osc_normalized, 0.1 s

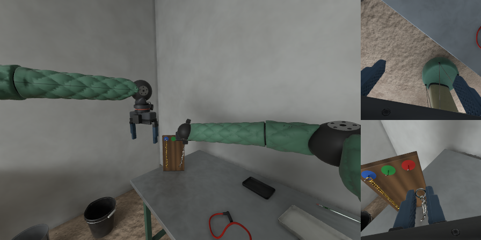R 887 362 1116, 78 36 -51, 42 -91 0, 17. L 572 426 1217, 0 0 -100, 0 -100 0, 110. Base. Camera 146 47 1417, 89 41 -21, 42 -91 0

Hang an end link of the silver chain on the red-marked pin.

[0.002, 0.021, -0.004, 0.000, -0.001, 0.012, 1.00, 0.000, 0.000, 0.000, 0.000, 0.000, 0.000, -1.00, 0.000, 0.000, 0.000]
